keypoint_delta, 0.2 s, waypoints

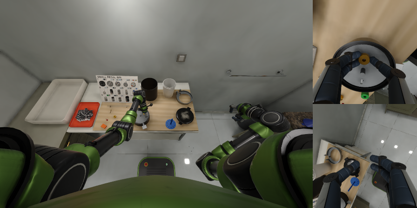R 497 606 300, 15 94 31, 45 22 -87, 24, tips 0 -21 145, 12 20 146, -12 20 146. L -112 894 450, -2 100 5, 37 6 -93, 20, tips 0 19 145, 12 -17 146, -12 -18 146. Base. Head 0 58. Camera 1821, 0 85 53, 100 0 0

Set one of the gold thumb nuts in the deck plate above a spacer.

R500500500498499503502501496t500500500i500500500m500500500 L504499503516501504470500485t500505500i500495500m500496500 B500500500
